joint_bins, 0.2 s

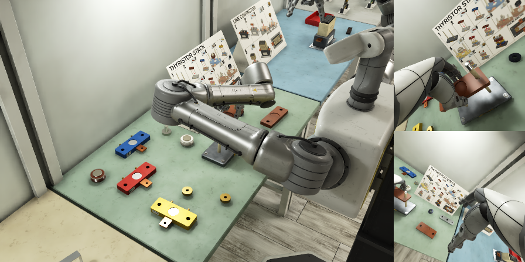R joints 8 101 45 108 -77 101 -152, 380 -415 459, 0 0 -100, 100 0 0, 104, tips 9 -10 133, 26 112 135, 7 113 135, -11 44 72. L joints 95 25 -85 128 58 -97 123, 493 -99 160, 0 1 -100, -100 -2 0, 47, tips 13 -19 134, 26 -83 135, 7 -83 135, -11 -47 60. Torso joints 657. Base. Camera -81 903 987, 46 -64 -62, -81 -58 0

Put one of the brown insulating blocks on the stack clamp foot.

128 128 128 128 128 128 128 255 128 128 128 128 128 128 128 128 128 128 128 128 116 122 111 124 107 133 135 80 128 128 128 128 128 128 128 128 128 128 128 128 127 128 128 128
